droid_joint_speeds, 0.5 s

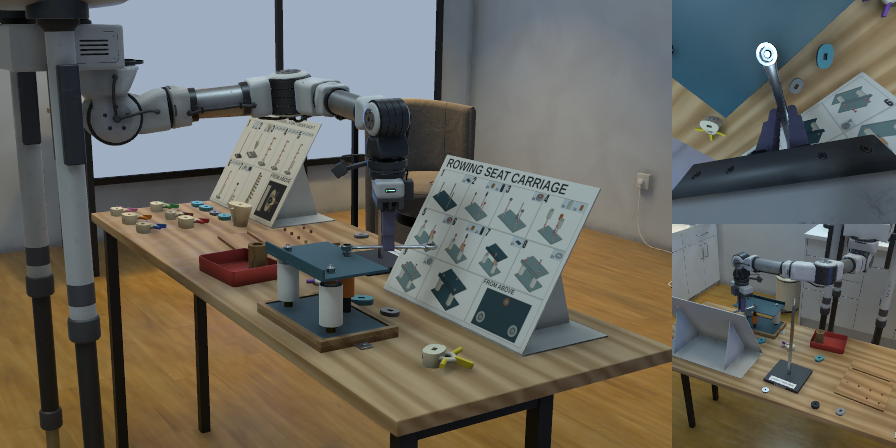R joints 8 96 93 89 85 87 112, 590 -447 145, 3 0 -100, 48 87 1, 13. Torso joints 590. Base. Camera -299 -1731 539, 51 83 -23, 85 -52 0

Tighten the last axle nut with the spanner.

[-0.22, 0.07, -0.05, 0.34, -0.09, 0.02, -0.63, 1.00, 0.000, 0.000, 0.000, 0.000]
